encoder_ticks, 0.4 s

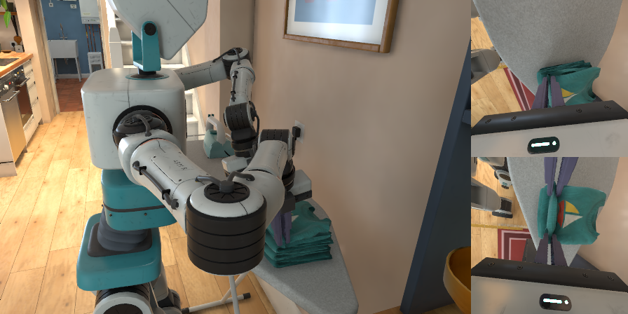R joints 98 78 -99 141 -95 73 -30, 340 -236 960, 20 19 -96, 98 3 21, 8. L joints 107 -4 -102 108 86 -68 29, 331 -119 960, 22 -16 -96, 97 10 20, 8. Torso joints 386. Base. Camera 53 -858 1434, 25 89 -38, 97 -26 2
3162,2938,924,3647,967,2881,1709,8,3262,2006,884,3278,3031,1271,2372,8,386,0,0,2048

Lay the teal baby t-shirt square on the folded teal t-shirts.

3156,2930,920,3640,964,2881,1710,13,3257,1998,879,3265,3035,1268,2370,23,385,0,0,2048
